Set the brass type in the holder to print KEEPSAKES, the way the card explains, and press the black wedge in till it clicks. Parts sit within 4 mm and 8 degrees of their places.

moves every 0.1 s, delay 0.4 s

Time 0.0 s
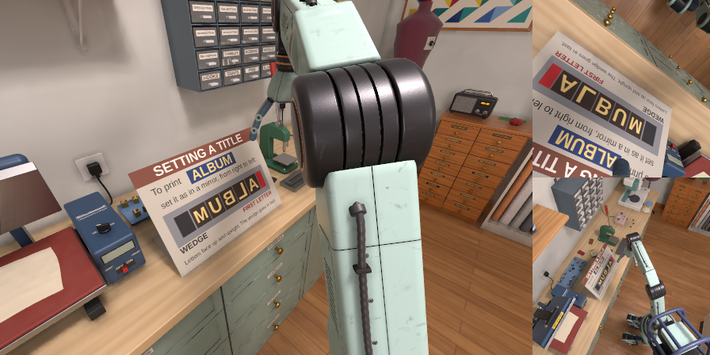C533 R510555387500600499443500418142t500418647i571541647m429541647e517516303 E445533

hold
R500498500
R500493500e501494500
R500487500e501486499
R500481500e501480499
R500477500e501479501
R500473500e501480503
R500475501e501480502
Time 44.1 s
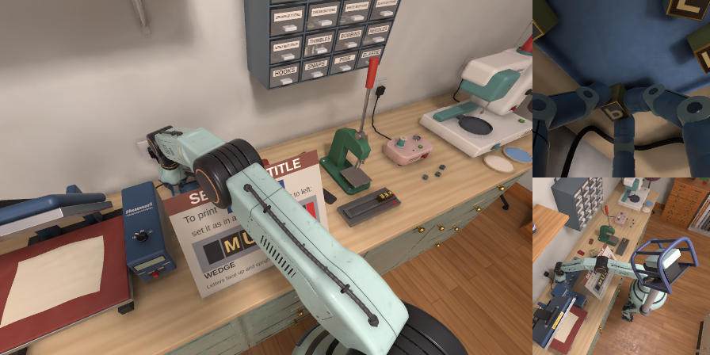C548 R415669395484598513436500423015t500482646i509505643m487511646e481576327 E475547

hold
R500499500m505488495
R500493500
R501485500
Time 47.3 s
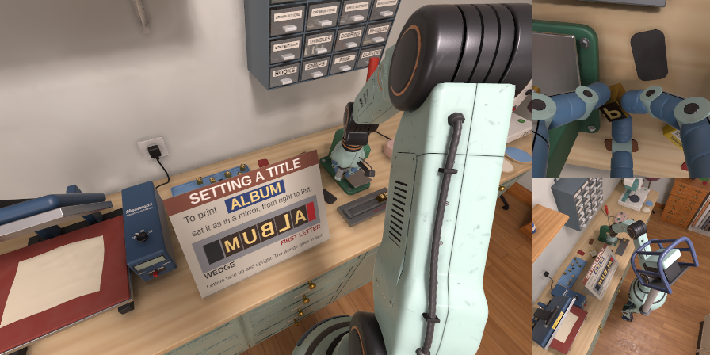C548 R563645388507598517401506508014t500481647i507505643m485509646e548522316 E475547

R520520502498512500500
R509514502499506500500
R503507501i500499499
hold
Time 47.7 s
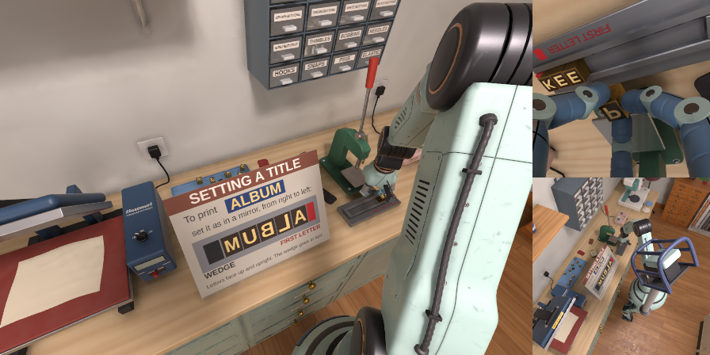C548 R586653378512597519413501550014t500481647i507505643m485509646e558524316 E475547

hold
hold
R499500500499495499500
R499500500498491498500
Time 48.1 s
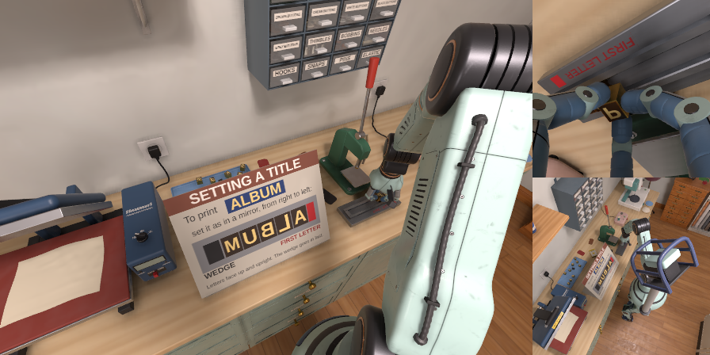C548 R592659379514598516420501560014t500481647i507504643m485509646e562528320 E475547

R499503500498493498500
R500506500
R500507500
R501507500
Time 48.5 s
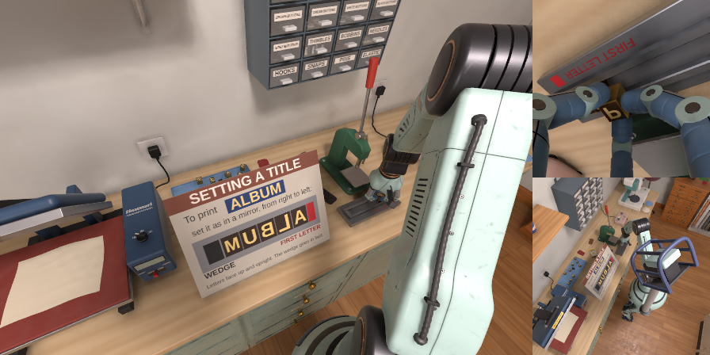C548 R592659379514598516417503556014t500481647i508504642m485509646e561528321 E475547

R501506500
R502505501
R502503501
hold
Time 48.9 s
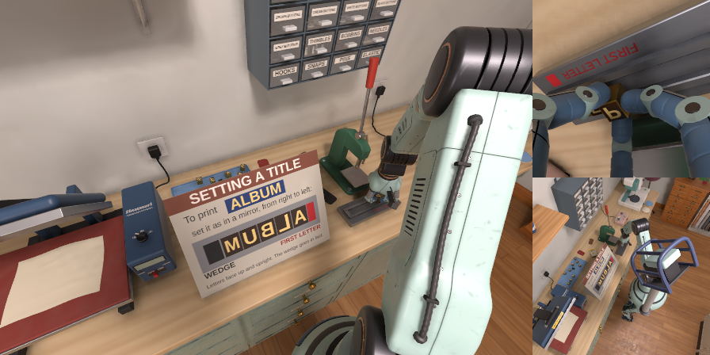C548 R592662379515598515415505553014t500481647i508504642m485509646e562530322 E475547

hold
R500501500t500508497m506493497
R500502500t500503499m502497499
Rt500499500i501501500m499500500
